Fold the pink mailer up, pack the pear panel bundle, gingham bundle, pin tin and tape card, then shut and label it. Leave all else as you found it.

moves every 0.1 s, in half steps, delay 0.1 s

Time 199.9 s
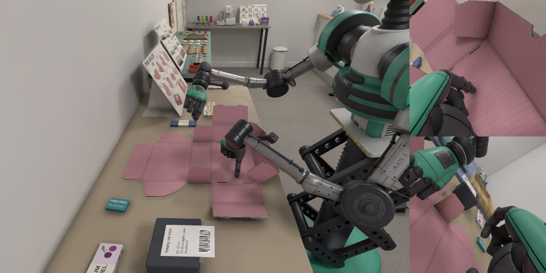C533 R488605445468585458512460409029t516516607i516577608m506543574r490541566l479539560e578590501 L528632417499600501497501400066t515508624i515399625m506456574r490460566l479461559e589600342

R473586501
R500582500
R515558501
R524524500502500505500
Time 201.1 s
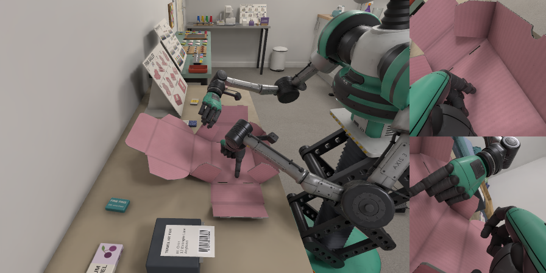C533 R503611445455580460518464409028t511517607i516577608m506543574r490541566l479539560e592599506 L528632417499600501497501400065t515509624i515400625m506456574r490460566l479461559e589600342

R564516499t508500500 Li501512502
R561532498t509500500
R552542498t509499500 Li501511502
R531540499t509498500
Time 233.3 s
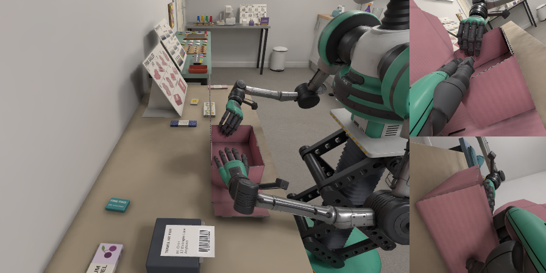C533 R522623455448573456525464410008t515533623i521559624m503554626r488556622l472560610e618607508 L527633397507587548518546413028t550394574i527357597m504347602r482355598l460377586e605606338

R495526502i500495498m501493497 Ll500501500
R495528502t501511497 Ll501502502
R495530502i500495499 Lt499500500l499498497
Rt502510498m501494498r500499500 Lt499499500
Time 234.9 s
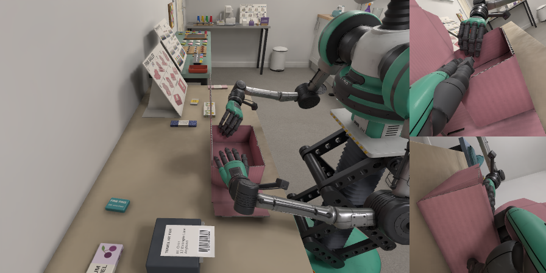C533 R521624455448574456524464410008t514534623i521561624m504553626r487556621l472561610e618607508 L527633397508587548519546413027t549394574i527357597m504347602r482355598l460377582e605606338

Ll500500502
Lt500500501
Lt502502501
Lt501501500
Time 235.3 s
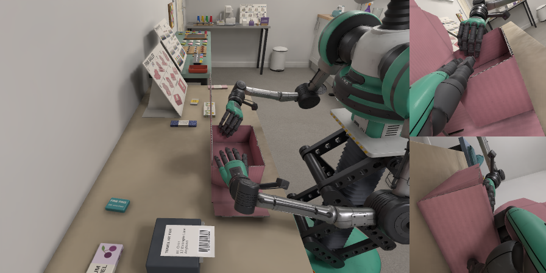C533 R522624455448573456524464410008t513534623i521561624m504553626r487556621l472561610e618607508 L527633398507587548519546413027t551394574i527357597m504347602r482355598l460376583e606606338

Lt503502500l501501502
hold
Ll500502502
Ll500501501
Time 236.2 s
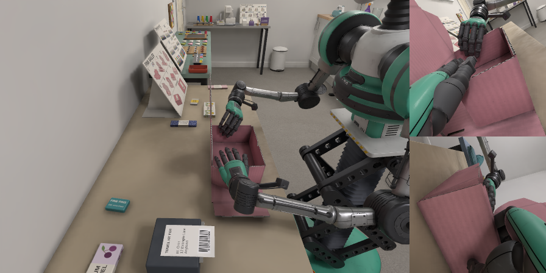C533 R521624455448573456524463410009t513533623i521561624m504553626r487556621l472560610e618607508 L527633397508587548519546413028t553395575i527357597m504347602r482355598l461377585e605606338

Lt499500500
R494532490 Lt499500500
Lt501501500
hold
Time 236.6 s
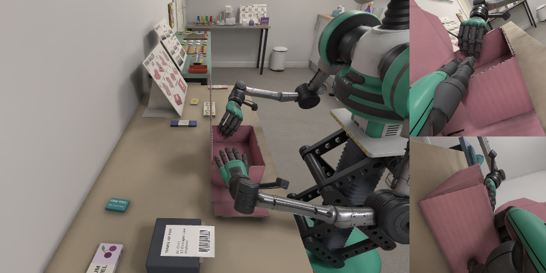C533 R521624455448573456524464410009t513533623i521561624m504553626r487556621l472560610e618607507 L527633398508587548519546413028t550394574i527357597m504347602r482355598l460378586e605606338

Lt502501500
Lt502500500
Lt503501500
R493532492 Lt501500500
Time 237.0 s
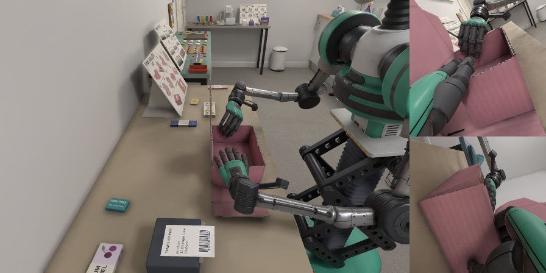C533 R521625455448573456524464410009t513533623i521561624m504553626r487556621l472560610e618607507 L527633397508587548519546413027t550394574i527357597m504347602r482355598l460378586e605606338

Lt501501501l500499500
R494534490
hold
Ll500499499
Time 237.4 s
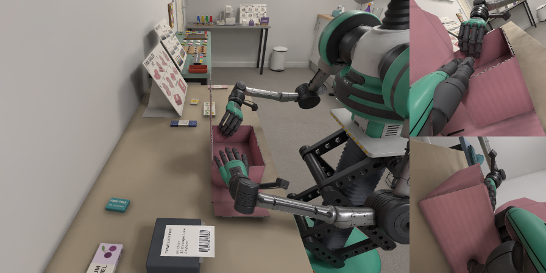C533 R521625455448573456524464410009t512533623i521561624m504553626r487556621l472560610e618607507 L527633397508587548519546413028t549395574i527357597m504347602r482355598l460376585e605606338

hold
hold
R493534492 Lt502500500l500501501
hold
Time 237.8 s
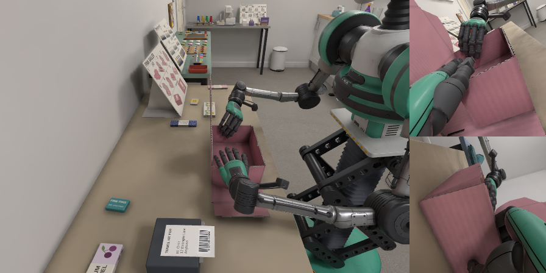C533 R521625454448574457524464410009t512532623i521561624m504552626r487556621l472560610e618608507 L527633398507587548519546413028t549395574i527357597m504347602r482355598l460375583e605606338

hold
R494534490 Lt501501500l500501501
Ll500502501
Ll500502502
Lt501500500
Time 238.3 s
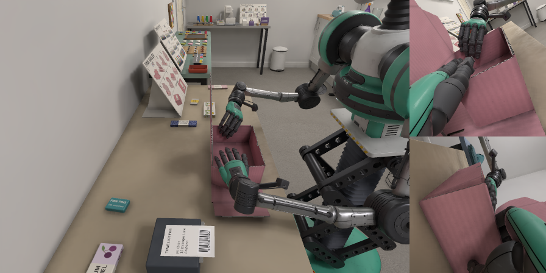C533 R521625454448574457524464410009t512532623i521561624m504552626r487556621l472560610e618608507 L527633397508587548519546413027t549394574i527357597m504347602r482355598l460378585e605606338

R493534492 Lt501500500
Lt500499500l500502501
R493532492t503508499i500497500m500497498l501498500 Ll499501501
R493526492t501503500i500499500m500499500r500499500l500499500 Lt501501501
R494518495t500499500i500501500m500501500r500501500l500501500 Ll499499500
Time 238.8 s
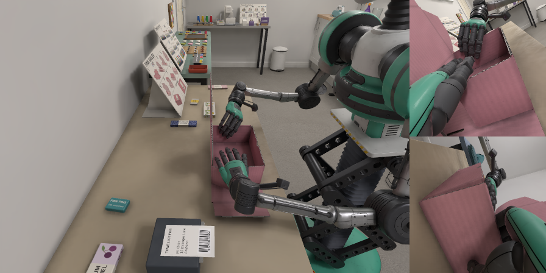C533 R521625454448574457524464410010t512532623i521561624m504552626r487555621l472560610e618608507 L527633397507587548518546413027t550394574i527357597m504347602r482355598l460379586e606606338

R495510497t500499500m500502500r500502500l500502500 Lt502501501
R496502500t500499500i500501500m500502500r500503500l500503500 Lt506502500
R496500500t500499500i500502500m500503500r500503500l500503500 Lt507502500l500501501
Rt501495500i500506500m500507500r500508500l500507500 Ll500501500
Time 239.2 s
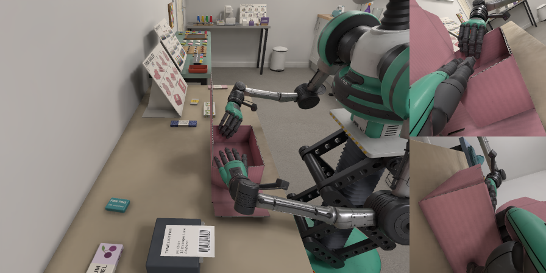C533 R521625454449574456524463410015t512528623i521563624m504554626r487558621l472562610e618608507 L527633397507587548518546413028t552395575i527357597m504347602r482355598l460377585e606606338

R498500499t502488501i500515501m500517500r500511500l500514499 Lt505502500
R499498497500500500500t503486501i500517501m500514499r501510500 Lt505502500
R497488496506504492500t502493501i500511501m500513500r500511501l501509499
R497474496513508482500t501500500i500501500l501503500 Ll500499500
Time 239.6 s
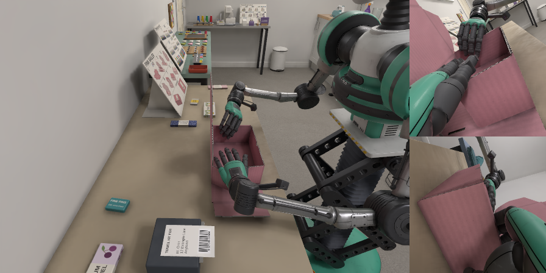C533 R521625454449573455525463410039t514518624i521577625m504568626r487568621l472574609e617608507 L527633397507587548519546413029t555396574i527357597m504347602r482355598l460378585e606606338

R500448496519510478500t500504500i500495500m500504500e471486515
R503428495525512481500i500494500
R501420498528514482500 Ll500501502
R501426498526512481500 Ll500501501
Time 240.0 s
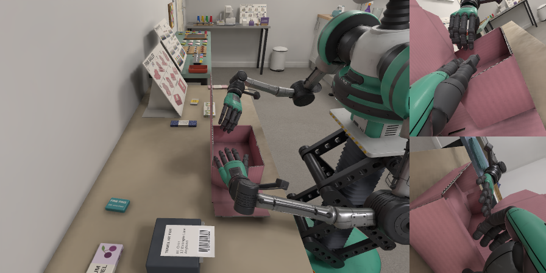C533 R521615454457585470514473405041t515519624i521576625m504574625r487575622l473577609e612605511 L527633397507587548519547413030t557397574i527357597m504347602r482355598l460376584e606606338

R498454499515508487500
R498484499504504495500 Lt501501500l500501501
hold
Lt500500501l499499499
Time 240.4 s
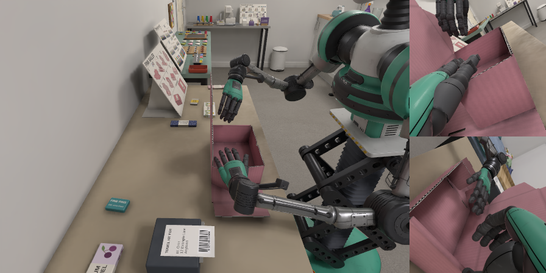C533 R522604454463591483505484401040t515519624i521574625m504574625r487575622l473577609e604601514 L527633397507587548518547413030t557397574i527357597m504347602r482355598l461379587e606606338

Ll499499498
L504510500t501500500
L507486499l499499498
L508458493
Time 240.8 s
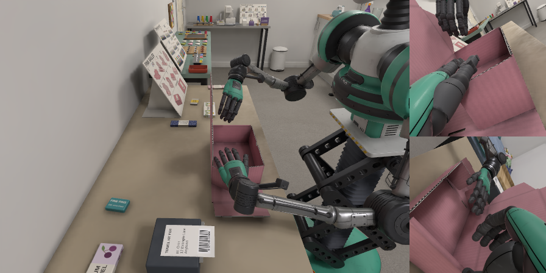C533 R522604454463591483505484401040t515519624i521574625m504574625r487575622l473577609e604601514 L527633397507587548519546413030t556397575i527357597m504347602r482355598l461379588e606606338

L503432470501498503500t499500500l499498496
R502498496501500498500 L501422447500498509500l500498497
R506500474508500488500 L498422433502500510500
R507502452513502477500 L496426423504500511500
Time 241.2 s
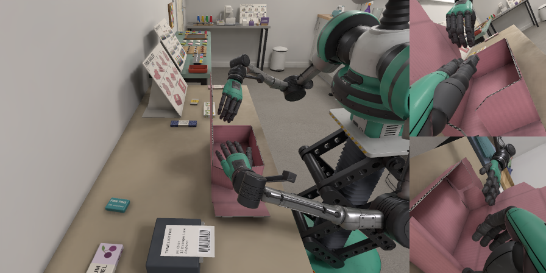C533 R522604454463591483505484401040t515519624i521574625m504574625r487575622l473577609e603601513 L528621391505588548518546413029t556396574i527357597m504347602r482355598l460379588e607603333

R507502443515502472500 L495432416506500510500
R508502442518502471500 L496440410509500509500
R509512449516504475500 L497442408513500510500
R509528458512504479500 L498442406514500509500
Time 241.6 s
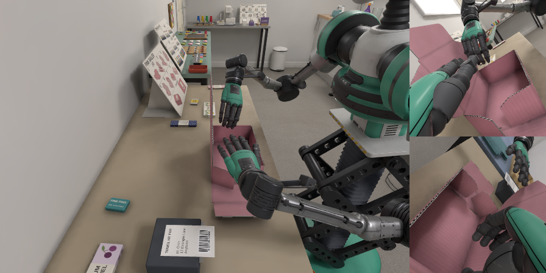C533 R524605443481598494502494400040t515519624i521574625m504574625r487575622l473577609e592598508 L526606374498585552515552416030t556397574i527357597m504347602r482355598l461380588e607599326

R508558473506502487500 L498442406514500509500
R507582486502500496500 L498446415512500508500
R507594494 L499468446506500505500
R506588496e536522495
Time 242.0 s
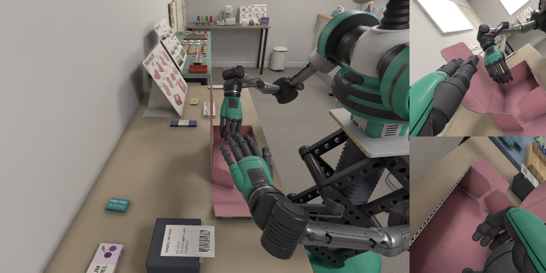C533 R526617437492600500500500400040t515520624i521574625m504574625r487575622l473577609e591599503 L525594354492579560511561422030t556397574i527357597m504347602r482355598l461380588e606595321

R504570500
R502548501
R500524500
hold
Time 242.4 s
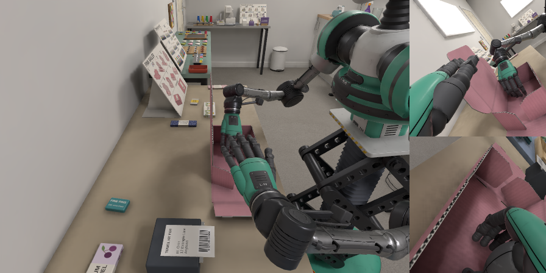C533 R526631436491600500500500400040t515519624i521574625m504574625r487575622l473577609e596603503 L525592352491579561511562422030t556397574i527357597m504347602r482355598l461380588e605594321

Rt501500500
hold
Rt501501500i501502501 Ll499497496
Lt510507504i499504505m500502502
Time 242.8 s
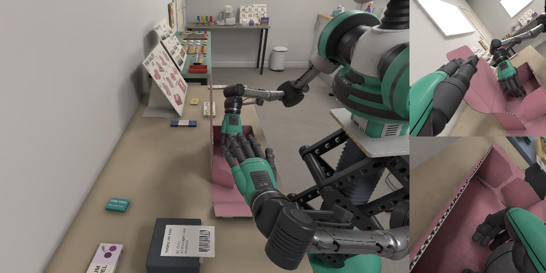C533 R527631436491600500500500400040t515518624i521573625m504574625r487575622l473577609e596603502 L525592352491579561511562422030t556397574i527357597m504347602r482355598l461379588e605594321

Lt522532521i497515515m500513512r501506506l500498498
Rt501502501 Lt514562539i496524521m500526519r503515513l503503503
Ri500503501 Lt480586545i495531521m500533517r504527520l507509510
Lt442587531m500532512r504530517l509512511
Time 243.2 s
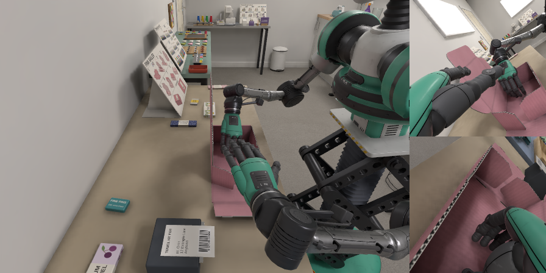C533 R526631436491600499500499400040t515519624i521573625m504574625r487575622l473577609e596603502 L526592352491579561511562422053t576438602i524374614m504366617r484365607l462380589e605594321

Lt450556513i498515507m500521506l508514511
Lt466530499m500511503r501512504l505509507
Ri500503501 Lt487511497i500502501
Rt501501500 Lt493498500i500503501m500505500r500505501l501503502
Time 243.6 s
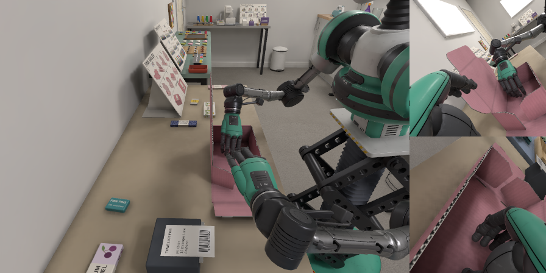C533 R526631436491600500500500400040t515519625i521573625m504574625r487575622l473577609e596603503 L526592352491579561511562422096t520509624i521394624m504392626r487392621l471395602e605594321

R501520503 L496510498503502499500t497490500i500508501m500509499r500509501l501506503
Ri500504501 L495522497t498485501i500512501m500512500r500513500l501508504
R501522503 L495526497504500500500t499488500i500509500m500512500r500512500
Ri501504500 L495526497504500500500t500488500i500505498m500512500r500512500l501504502
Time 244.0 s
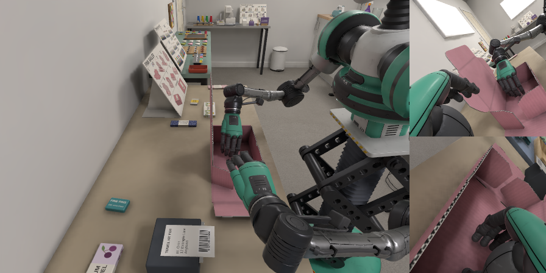C533 R527631436491600499500499400040t515519625i521573626m504574625r487575622l473577609e596603503 L525595352492578562510563423079t515499625i521406627m504403625r487403622l472402606e605594321

L495526496t500489500i500506499m500512500r500512500l500507503
Rt501501499 L494526495502502501500t500489500i500510500m500512500r500512500l500511503
R500522500i500504501 L493526497504502500500t500497500i500512500m500511500r500510500l500510502
L495526497504502500500t500498500i500510500m500505500r500505500l500507501
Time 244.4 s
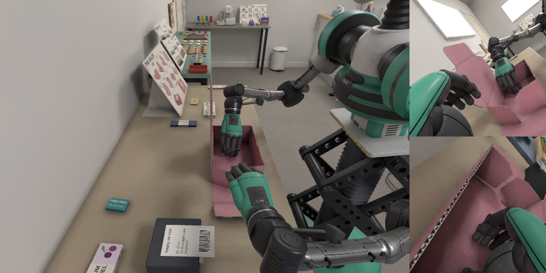C533 R526631436491600500500500400040t515519624i521574625m504574625r487575622l473577609e596603503 L525601351492576564509565425054t515486625i521415626m504418625r487418622l472412609e605595322

L495526496t500498500i500505500m500503500r500503500l500504500
L495526496502500501500i500501500l500505500
Rt501502501 L493526497504500500500t501487498i500506499m500505499
Ri501505501 L493526497504502500500t500499500i500502500m500501500
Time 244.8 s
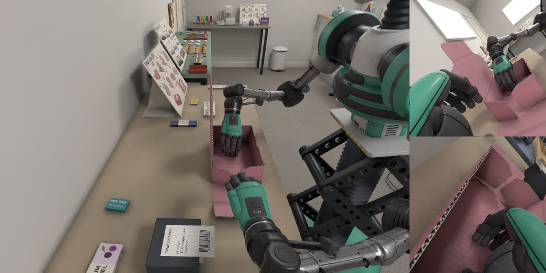C533 R526631436491600499500499400040t515519624i521573625m504574625r487575622l473577609e596603503 L524606350492574566509567426046t515484625i521422625m504423625r487422622l472419609e604596324

Ri501506501 L493524497504502500500i501500500
L495526497
Rt501502500 L496536500502500501500i500499500
R502522501i500506501 L496546505
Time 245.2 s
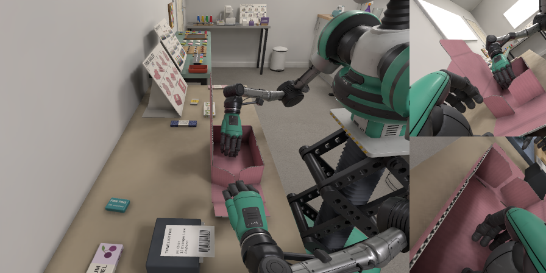C533 R526631436491600500500500400040t515519624i521574625m504574625r487575622l473577609e596603503 L523611350492572569508569428044t515482625i521423625m504424625r487422622l472421609e602596325

L497558512
L496562518
L496548527
L498528537
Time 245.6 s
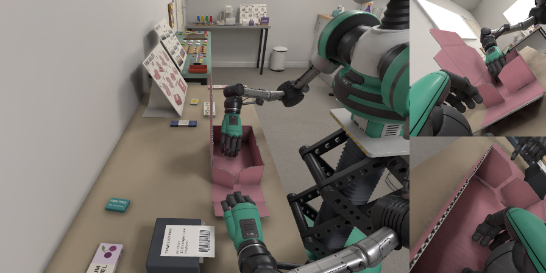C533 R526631436491600499500499400040t515519624i521574625m504574625r487575622l473577609e596603503 L523623353492572569508570429044t515483625i521423625m504424625r487422622l472421609e602598328

L499508544
L501494545
L500492529
hold
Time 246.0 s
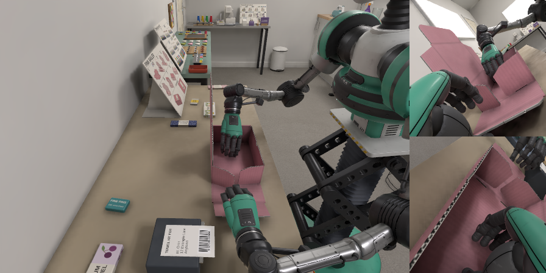C533 R526631436491600499500499400040t515519624i521574625m504574625r487575622l473577609e596603503 L524624362492572569507569428044t515483625i521423625m504424625r487422622l472421609e604601331

Ri500506501
L498502499
Ri500507501 Lt500497500i500503500m500503500r500503500l500502500
Lt500494500i500505500m500505500r500505500l500504500
Lr500505500l500504500
Lt500495500i500505500m500505500r500505500l500505500
